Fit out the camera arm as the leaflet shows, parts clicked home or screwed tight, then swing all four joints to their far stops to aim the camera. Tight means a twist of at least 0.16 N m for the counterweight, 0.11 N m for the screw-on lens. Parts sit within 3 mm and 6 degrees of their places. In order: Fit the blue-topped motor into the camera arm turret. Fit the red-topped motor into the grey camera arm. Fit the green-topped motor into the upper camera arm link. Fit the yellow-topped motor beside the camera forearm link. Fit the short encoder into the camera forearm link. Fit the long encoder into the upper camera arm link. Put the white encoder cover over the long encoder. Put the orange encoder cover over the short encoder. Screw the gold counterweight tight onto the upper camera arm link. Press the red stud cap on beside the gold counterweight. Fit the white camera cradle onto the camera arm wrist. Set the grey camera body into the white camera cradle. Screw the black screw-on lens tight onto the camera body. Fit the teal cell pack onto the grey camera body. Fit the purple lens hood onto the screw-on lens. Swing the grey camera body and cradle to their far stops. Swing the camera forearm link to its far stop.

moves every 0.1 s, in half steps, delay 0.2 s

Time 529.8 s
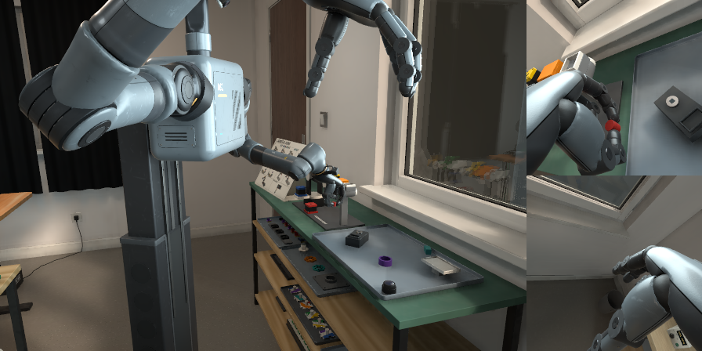C512 R530492366500600500591500458096t517487622i529606623m506607625r482607621e437497373 L563589565501600500430501429002t517468607i525444608m506455565r486458558e476538607

L526426564501502502500m500501500r500500501
L532440579500504500500m500500501
L541460596500504500500t501497499e486468521
L541478608500504500500t501496498i500504498
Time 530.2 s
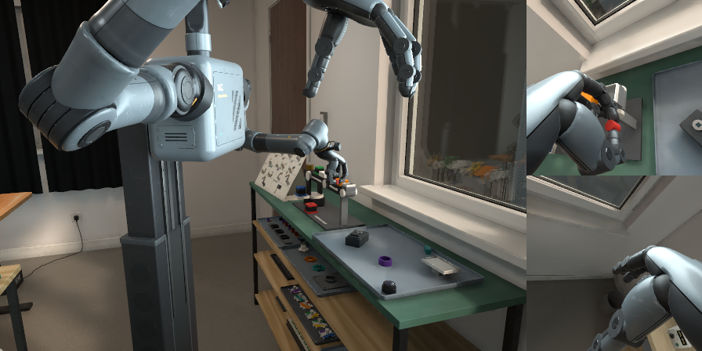C512 R530492366500600500591500458096t517487622i529606623m506607625r482607621e437497373 L567572575500600500429500430002t517468607i525444609m506455564r486458557e475532611

L535492618503504500500t501495498m500500499r500500499
L528498621502506499500t501494498i500505497
L515500624502506499500i500506497e473478508
L503500626502504499500t501493497i500507496e471476508
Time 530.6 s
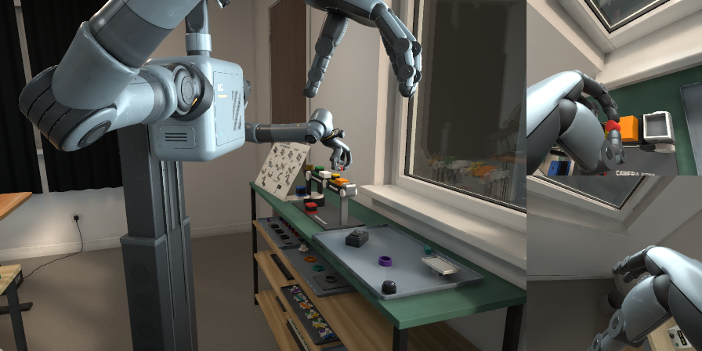C512 R530492366500600500591500458096t517487622i529606623m506607625r482607621e437497373 L575566597500600500426500432002t517468607i525444609m506455565r487457558e472527614

L490500626502504499500e469478507
L479502624502506499500t501492497i499508496r500500499
L471502623502506499500
L465500620500504500500
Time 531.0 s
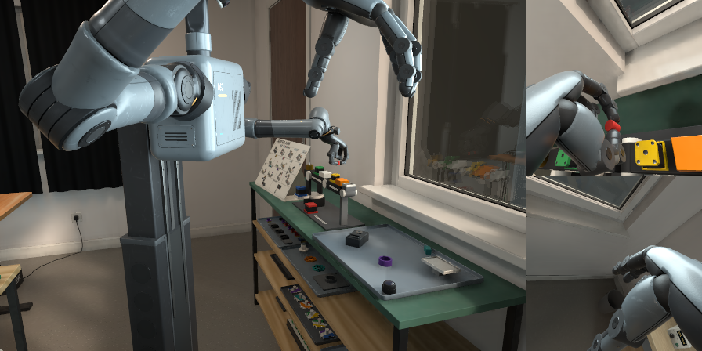C512 R530492366500600500591500458096t517487622i529606623m506607625r482607621e437497373 L576565624500600500424500436001t517468607i525444609m506455564r486458557e466522616

L458500618500504500500
L454500616502504499500
L447500614503504500500
L445498608501504502500
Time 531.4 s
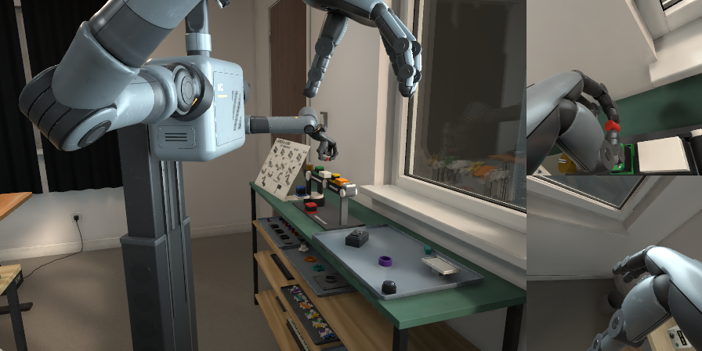C512 R530492366500600500591500458096t517487622i529606623m506607625r482607621e437497373 L569566650500600499421500439001t516468607i525444609m506455564r486458556e460519617

L453498591500504500500e492478506
L464502570e497482505
L478514540503502500500
L490522516
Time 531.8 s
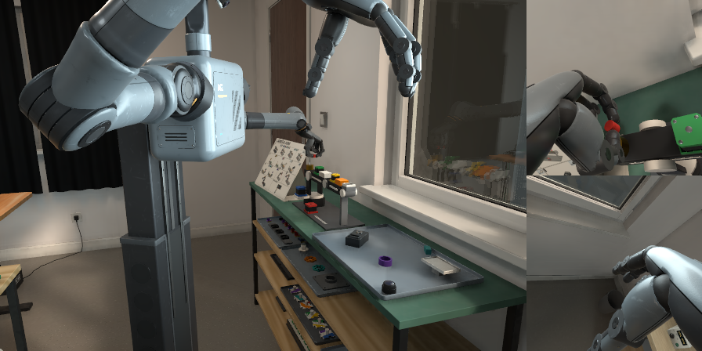C512 R530492366500600500591500458096t517487622i529606623m506607625r482607621e437497373 L558566672500600499419500442001t516468607i525444609m506455564r486458556e458515618

L497518502
Lt503495499i500506497
Lt503497499i500504498
Lm500500501r500500501
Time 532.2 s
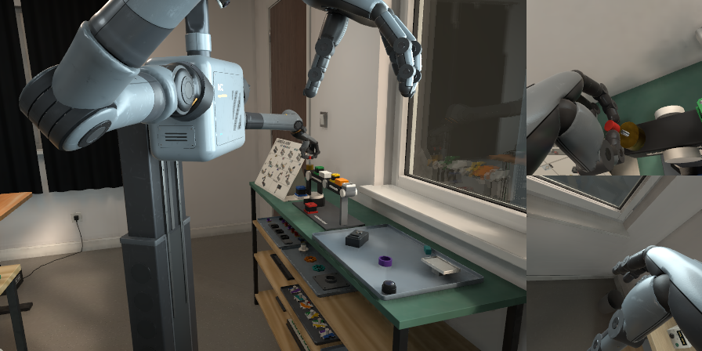C512 R530492366500600500591500458096t517487622i529606623m506607625r482607621e437497373 L555569678500600500418500442001t516468607i525444609m506455564r486458556e458515618

L500500500r500500502
L500500500502500493500
L502500499504500489500
L500500500506500488500
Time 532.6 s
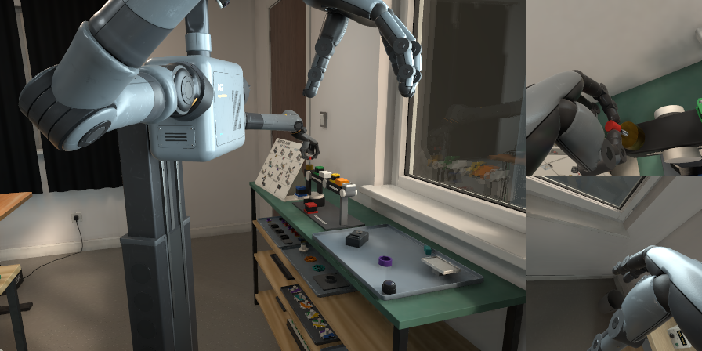C512 R530492366500600500591500458096t517487622i529606623m506607625r482607621e437497373 L555569678500600501418500442002t517468607i525444609m506455564r486458557e458515618

L499500498506500488500
hold
L500500500500500497500
hold
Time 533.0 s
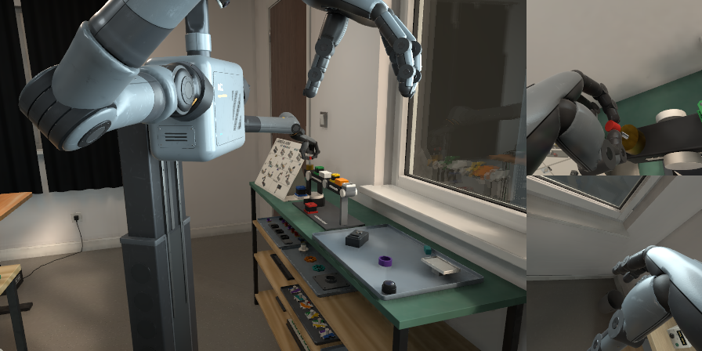C512 R530492366500600500591500458096t517487622i529606623m506607625r482607621e437497373 L556569678509600504419510442002t517468607i525444609m506455565r487458558e455518615

hold
L500512500503500500500
L500524500507500502500
L500526500
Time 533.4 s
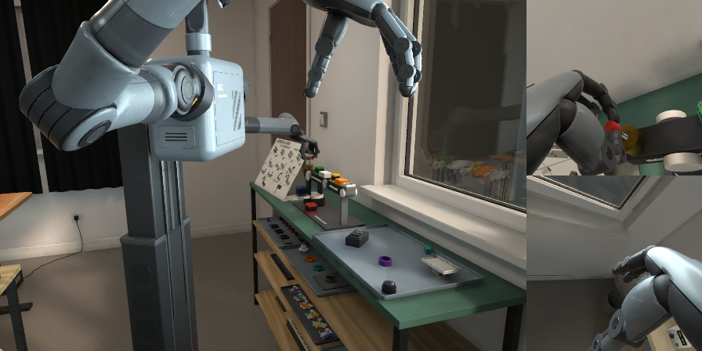C512 R530492366500600500591500458096t517487622i529606623m506607625r482607621e437497373 L556569678510599504419511442002t517468607i525444609m506455565r487458558e454518615

L500520500
L500514500
hold
Lt501495499m500500501
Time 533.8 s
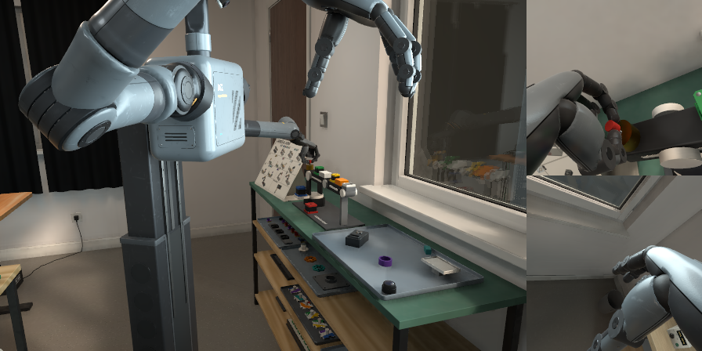C512 R530492366500600500591500458096t517487622i529606623m506607625r482607621e437497373 L556574678509599507419512443002t518468607i525444609m506455565r487458558e455521614

Li500505497m500500499r500500499
Lt501492498i499507496m500500499
L500508500t502487495i499512493m500500501
L500512500t503481491i499517488m500500501
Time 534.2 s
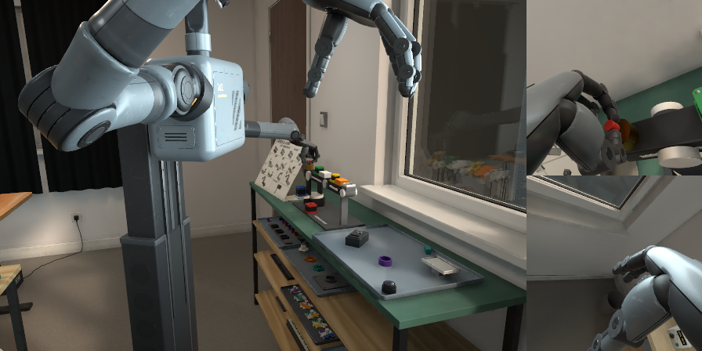C512 R529493366500600500591500458096t517487622i529606623m506607625r482607621e437497373 L556574678509599508419512443002t517468607i525444609m506455565r487458558e455521614

L498516501m500499500
L500518503
L501516504t505484493i499515490m500500498
Li499514492r500500499
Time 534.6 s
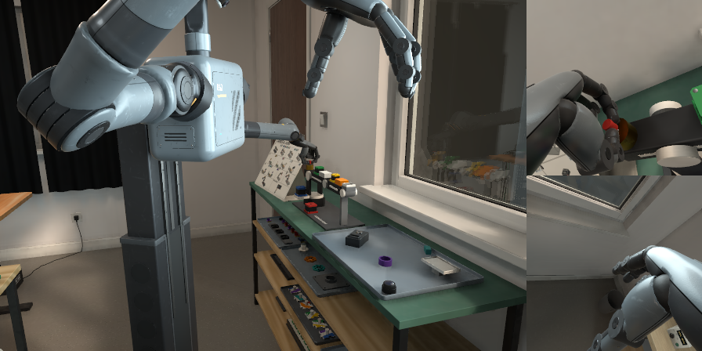C512 R529493366500600500591500458096t517487622i529606623m506607625r482607621e437497373 L556575677509599508419512443000t516465605i525446607m506455565r486458557e455521614

R503498507 L499506508
L499500508
L499496508
L499492506
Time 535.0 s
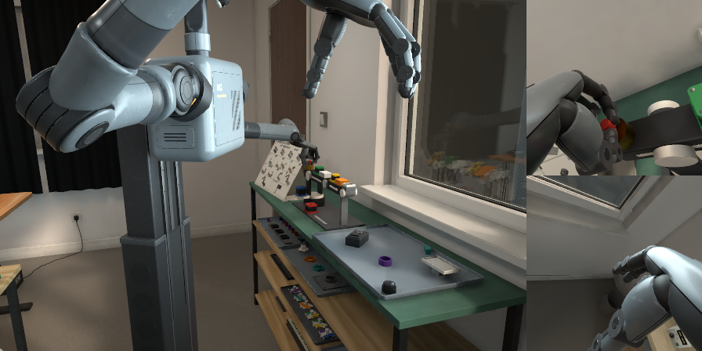C512 R529493366500600500591500458096t517487622i529606623m506607625r482607621e437497373 L556575677509599508419512443000t515465605i525447607m506455563r486458557e455522614

R501496504
Lt506483492i499515489
L499496506
hold
